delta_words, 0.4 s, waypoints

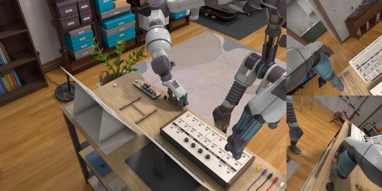R 180 932 984, 0 100 0, 68 0 -73, 8, tips 24 38 134, 26 78 136, 8 54 92. L 263 453 369, 0 100 0, 86 0 52, 119, tips 22 14 152, 30 -130 154, 6 -130 154. Base. Camera 936, -1 66 75, 100 1 0

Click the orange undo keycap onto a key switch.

R right 0 close 8t500505500i501492500m500501500 L right 0 B500500500
